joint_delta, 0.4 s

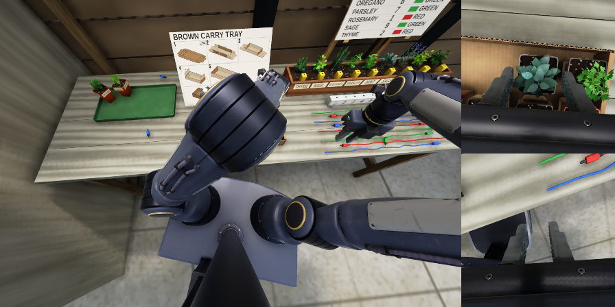R joints 6 3 -7 110 -21 65 -3, 359 -337 162, 0 0 -100, 0 -100 0, 26. L joints -75 54 -53 98 13 41 38, 464 -26 106, 33 8 -94, 25 -97 0, 61. Torso joints 453. Base. Camera 29 9 642, 38 7 -92, 18 -98 0

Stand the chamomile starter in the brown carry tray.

R500500500499500501500500 L480405438524453543451500 B500500500
